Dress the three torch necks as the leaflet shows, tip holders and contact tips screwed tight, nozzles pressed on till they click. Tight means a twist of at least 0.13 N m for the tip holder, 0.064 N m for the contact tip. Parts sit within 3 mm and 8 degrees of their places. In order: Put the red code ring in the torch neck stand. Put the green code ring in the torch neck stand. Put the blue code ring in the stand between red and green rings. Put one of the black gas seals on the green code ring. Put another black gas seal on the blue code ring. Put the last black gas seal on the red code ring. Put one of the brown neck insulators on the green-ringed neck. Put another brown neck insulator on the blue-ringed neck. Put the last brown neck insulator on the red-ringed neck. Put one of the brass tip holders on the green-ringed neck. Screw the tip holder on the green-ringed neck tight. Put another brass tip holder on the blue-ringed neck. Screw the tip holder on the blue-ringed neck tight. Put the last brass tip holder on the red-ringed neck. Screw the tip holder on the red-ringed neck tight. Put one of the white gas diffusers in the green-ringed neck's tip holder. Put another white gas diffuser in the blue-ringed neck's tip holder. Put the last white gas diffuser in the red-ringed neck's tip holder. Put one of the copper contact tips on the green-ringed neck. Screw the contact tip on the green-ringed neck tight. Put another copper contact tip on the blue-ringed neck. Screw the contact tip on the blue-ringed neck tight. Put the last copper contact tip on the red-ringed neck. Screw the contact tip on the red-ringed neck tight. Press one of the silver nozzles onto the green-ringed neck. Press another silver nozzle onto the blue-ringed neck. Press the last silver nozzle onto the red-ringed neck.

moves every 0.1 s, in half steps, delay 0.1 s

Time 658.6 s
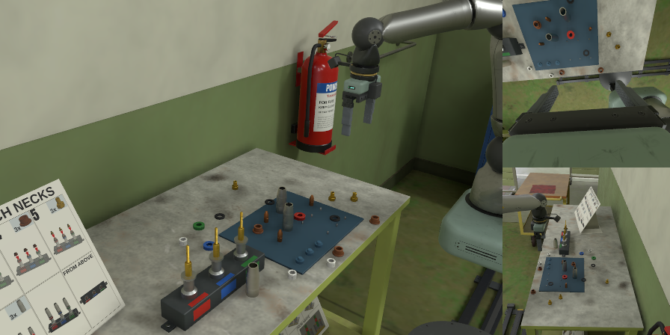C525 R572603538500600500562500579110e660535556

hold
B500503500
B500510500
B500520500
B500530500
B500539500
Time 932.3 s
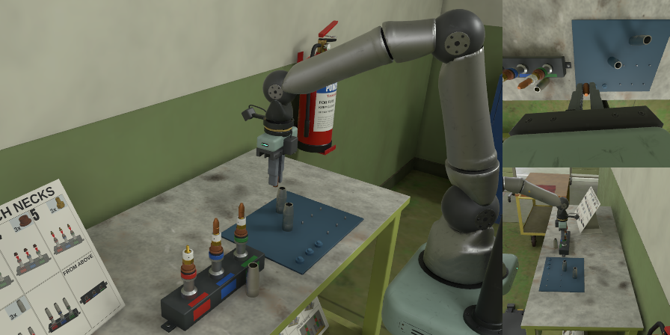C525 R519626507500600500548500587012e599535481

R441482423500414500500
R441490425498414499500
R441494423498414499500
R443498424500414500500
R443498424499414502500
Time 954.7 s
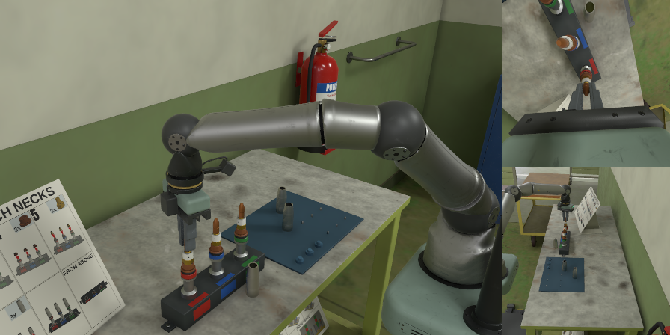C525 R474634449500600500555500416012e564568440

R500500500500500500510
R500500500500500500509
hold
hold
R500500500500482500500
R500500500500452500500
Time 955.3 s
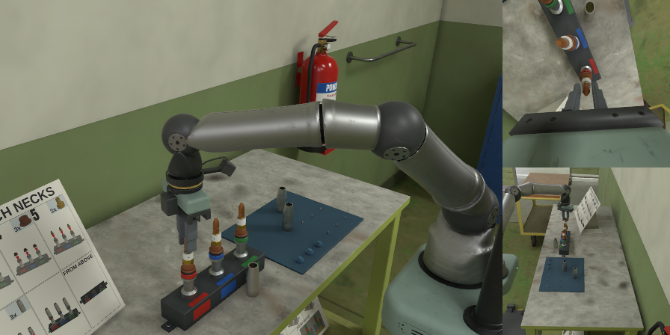C525 R474634449500600500555500416021e564568440

R499500502500424500500
R500500500500406500500
R500500500500398500500
R500500500500394500500
R500500500500394500500e498490518
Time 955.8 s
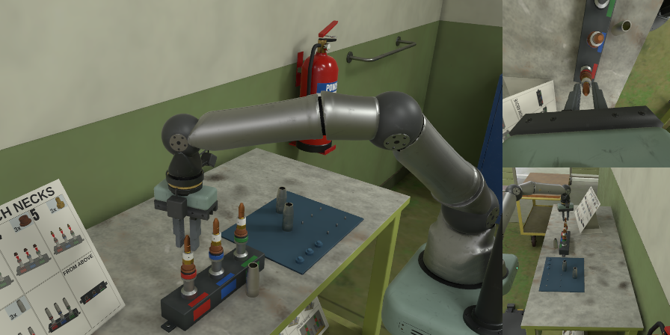C525 R474634449500600500597500474021e564564445

R500500500500394500500
R501500498500394500500
R499498502500394500500
R500500500500394500500
R500502500500394500500e496494518
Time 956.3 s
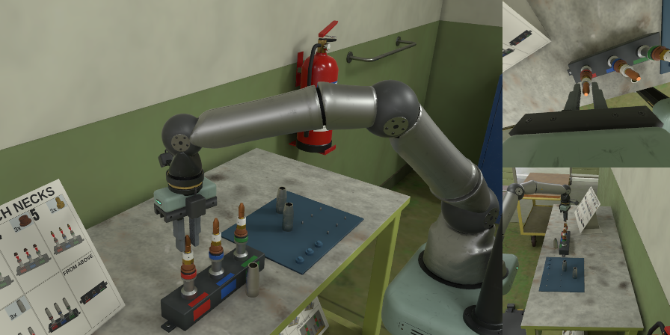C525 R474634449500600500572500570021e564561452

R500500500500394500500
R501500498500394500500
R499500502500394500500
R500500500501394498500
R500498500500394500500
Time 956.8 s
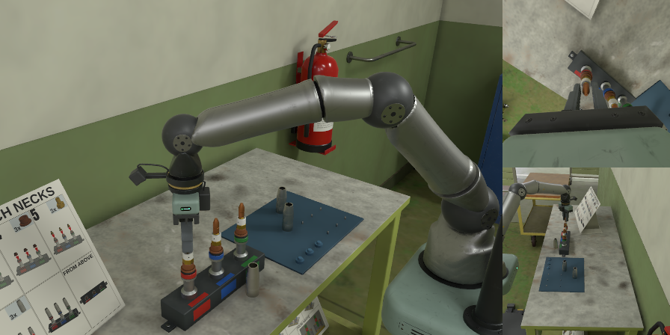C525 R474634449500600500478500597021e563559458

R500500500500394500500e499496516
R500500500500402500500
R501502498500414500500
R499498502500438500500
R500498500500468500500
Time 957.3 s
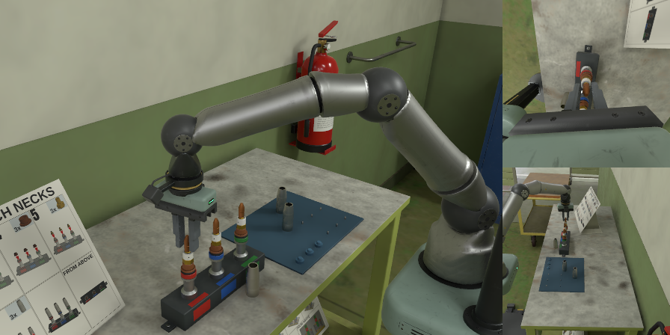C525 R474634449500600500407500538021e562559463

R500502500500488500479
hold
R500500500
hold
R500500500500518500500
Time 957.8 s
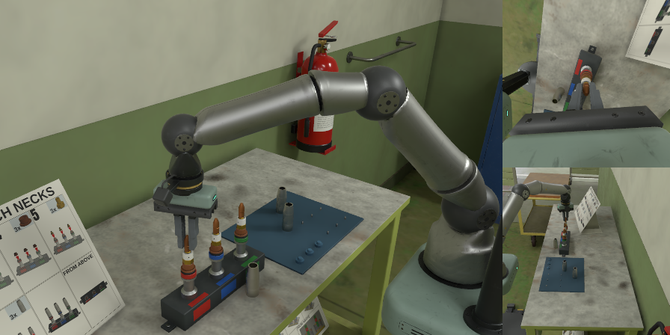C525 R474634449500600500403500523012e562558464

R500500500500548500500
R500500500500576500500
R500500500500596500500
R500500500500604500500e504506474
R500500500500606500500
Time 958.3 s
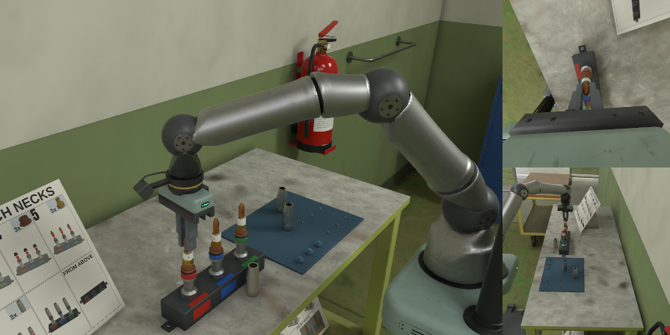C525 R474634449500600500436500577012e562559461

R500500500500608500500
R500500500500608500500
R500500500500606500500
R500500500500606500500e503508473
R500500500500608500500
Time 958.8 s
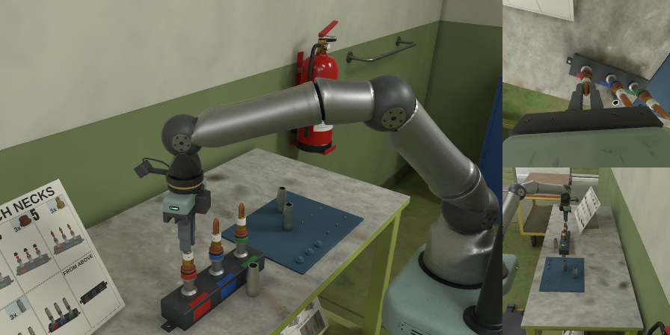C525 R474634449500600500533500594012e563560455

R500500500500608500500
R500500500500606500500
R500500500500606500500
R500500500500608500500e501512473
R500500500500608500500
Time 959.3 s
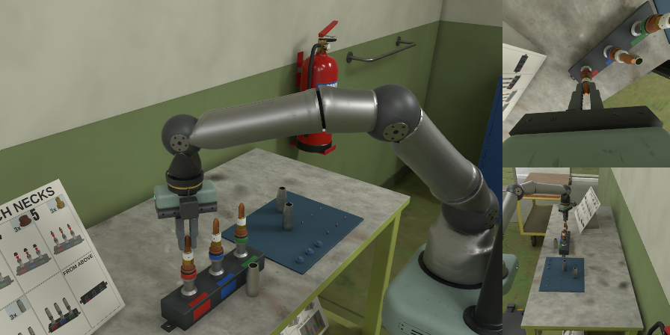C525 R474634449500600500598500520012e564563449

R500500500500608500500
R499500502500608500500
R500500500500600500500
R500500500502586501500e499516477
R500500500502562501500
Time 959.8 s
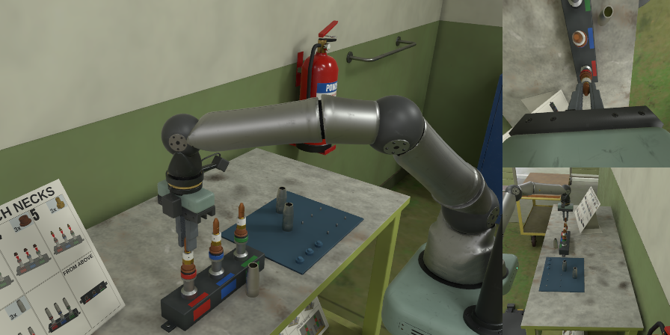C525 R474634449500600500570500429013e564566443

R500500500500530500500
hold
hold
R500500500500500500515
hold
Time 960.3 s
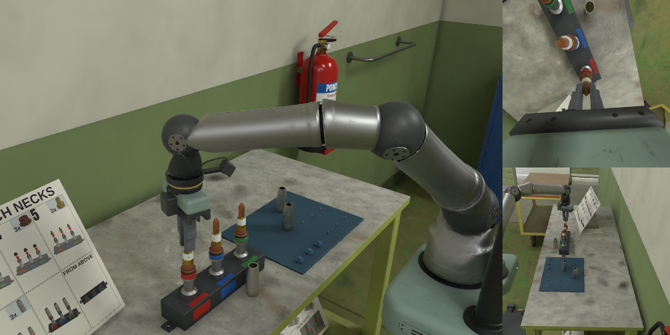C525 R474634449500600500554500416013e564568440

hold
hold
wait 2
R501482503
R503460505500498500500
R509434518500494500500
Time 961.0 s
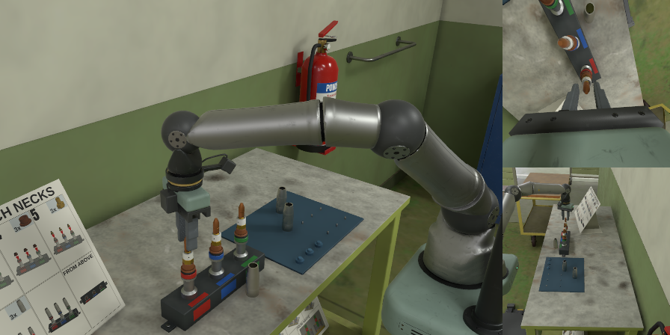C525 R474631449500600500555500416028e564567441

R516422533500490500500
R531436559500482500500
R542466582500474500516
R547494592500470500500
R549514592501470498500e531464527
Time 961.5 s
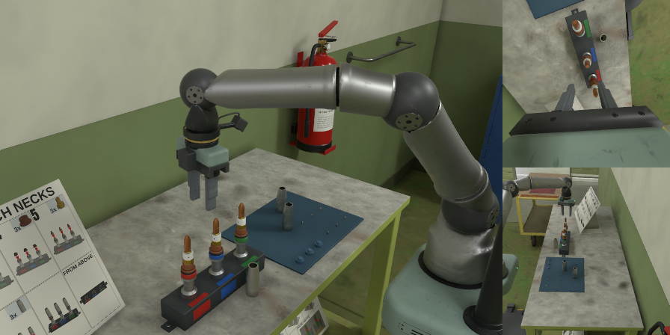C525 R482617464499600500568500427044e570557448

R547524592501472498500
R547526592500472500500
R549524594500470500500
R547524592500470500500
R547524592502472501500
